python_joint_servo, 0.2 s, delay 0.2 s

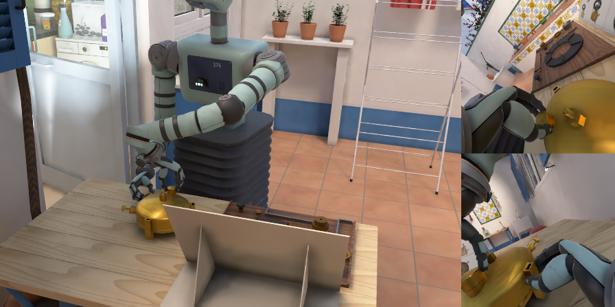R joints 3 2 -24 96 15 -23 74, 470 -5 55, 37 86 -36, 92 -40 0, 14, tips 13 25 105, 17 51 105, 3 52 106. L joints 82 19 -85 64 148 -141 -111, 453 80 105, -1 0 -100, 68 -74 0, 20, tips 13 -21 105, 21 -54 105, 5 -55 105. Torso joints 268. Base. Camera 1545 878 805, -81 -44 -39, -48 87 3
right.servo_j([0.051, 0.042, -0.414, 1.683, 0.266, -0.400, 1.288])
right.gripper.move(0.014)
right.move_thumb(0.013, 0.025, 0.105)
right.move_index(0.017, 0.051, 0.105)
right.move_middle(0.003, 0.052, 0.106)
left.servo_j([1.434, 0.328, -1.477, 1.111, 2.581, -2.458, -1.932])
left.gripper.move(0.020)
left.move_thumb(0.013, -0.021, 0.105)
left.move_index(0.021, -0.054, 0.105)
left.move_middle(0.005, -0.055, 0.105)
torso.move(0.268)
base.move(0.000, 0.000, 0.000)

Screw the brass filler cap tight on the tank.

right.servo_j([0.052, 0.043, -0.415, 1.679, 0.266, -0.397, 1.288])
right.gripper.move(0.000)
right.move_thumb(0.014, 0.047, 0.097)
right.move_index(0.017, 0.038, 0.100)
right.move_middle(0.003, 0.045, 0.103)
left.servo_j([1.394, 0.387, -1.483, 1.466, 2.166, -2.517, -2.437])
left.gripper.move(0.005)
left.move_thumb(0.014, -0.039, 0.100)
left.move_index(0.019, -0.044, 0.103)
left.move_middle(0.005, -0.046, 0.102)
